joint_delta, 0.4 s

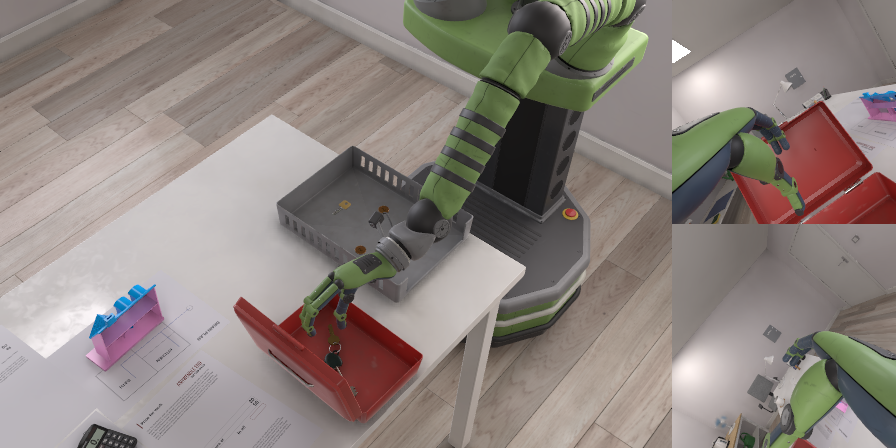R joints -18 6 -2 130 19 -44 54, 653 -122 582, 75 66 -7, 66 -75 1, 118, tips 15 -28 141, 23 110 144, 6 110 144. L joints -3 66 -20 65 -31 -25 21, 952 237 176, 55 -8 -83, -82 15 -55, 68, tips 15 1 145, 23 -82 144, 6 -83 144. Torso joints 524. Camera 1570 832 1345, -50 -46 -73, -67 74 -1

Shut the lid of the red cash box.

L460499443497665445433500t500501500i500500500m500500500
